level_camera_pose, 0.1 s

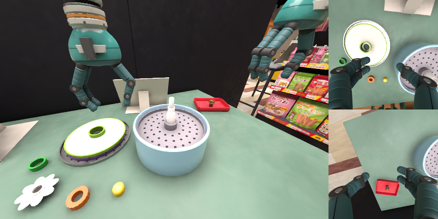R 268 56 276, 0 100 0, -98 0 -19, 62, tips 0 -40 146, 12 39 147, -12 39 147. L -134 120 247, 0 100 0, 98 0 19, 59, tips 0 39 145, 12 -37 146, -12 -37 147. Base. Head -11 30. Camera 251, 0 50 87, 100 0 0
R567514319500600500402500481062t500500500i500500500m500500500 L466530312500600500598500519059t500500500i500500500m500500500 B500500500 E500500

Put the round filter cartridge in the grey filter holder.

R567514319500600500402500481063m500501500 L456538313500600500598500519059 E501500
